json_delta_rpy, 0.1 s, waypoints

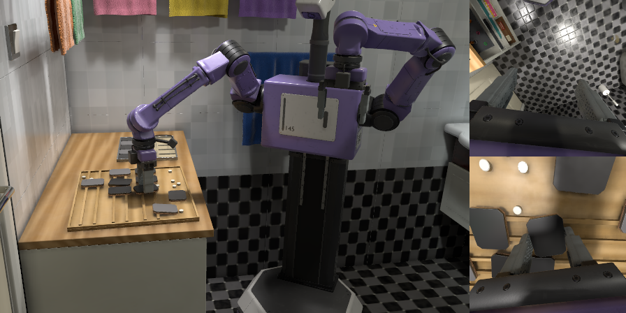R 531 -395 38, 0 1 -100, 65 76 1, 52. L 486 172 317, 0 0 -100, 0 100 0, 94. Base. Camera 1651 367 597, -87 -36 -33, -39 92 3

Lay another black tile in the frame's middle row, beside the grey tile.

{"right": {"position": {"x": -14.4, "y": -9.2, "z": 22.8}, "rotation": {"roll": -0.5, "pitch": -0.2, "yaw": -0.7}, "grip": 0.47}, "left": {"position": {"x": -0.5, "y": 0.2, "z": 0.2}}, "base": {"forward": -0.4, "left": 0.0, "turn_left": 0.0}}
